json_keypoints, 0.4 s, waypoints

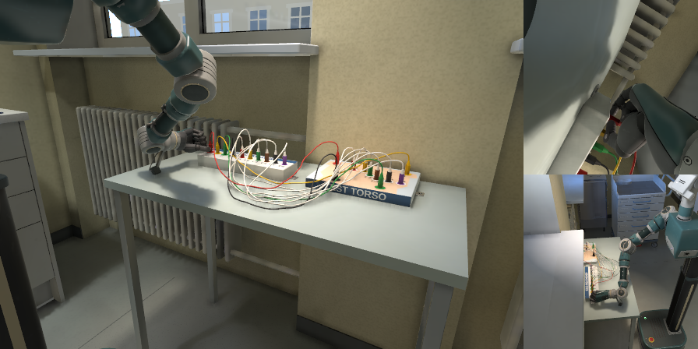R 598 25 52, 63 -74 -23, 76 65 -3, 2, tips 15 36 106, 18 60 110, 7 45 63, -11 43 56, -22 41 51. Base. Camera -283 -677 338, 82 47 -32, 50 -87 1
{"arm": {"points": [522.2, 113.6, 79.8, 589.5, 17.6, 52.1, 605.9, 31.7, 51.4], "thumb": [15.5, 35.9, 105.9], "index": [17.8, 59.9, 109.7], "middle": [6.7, 45.1, 62.8], "ring": [-10.6, 43.5, 56.2], "little": [-22.4, 41.5, 51.1]}, "base": [0.0, 0.0, 0.000]}

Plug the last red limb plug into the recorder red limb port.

{"arm": {"points": [521.9, 115.2, 84.8, 583.7, 14.4, 57.4, 611.6, 38.5, 56.5], "thumb": [15.7, 23.5, 106.4], "index": [16.3, 72.0, 107.3], "middle": [6.7, 44.1, 67.8], "ring": [-10.6, 42.0, 59.7], "little": [-21.4, 39.5, 53.6]}, "base": [0.0, 0.0, -0.001]}
